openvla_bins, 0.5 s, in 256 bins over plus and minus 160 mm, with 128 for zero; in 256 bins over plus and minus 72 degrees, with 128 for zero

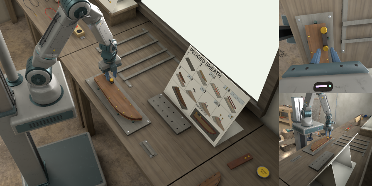R -151 -88 1821, 1 66 75, 84 -41 35, 33. Base. Camera 2190, -1 -66 -75

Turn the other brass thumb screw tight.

128 126 126 127 59 50 77 128 128 128
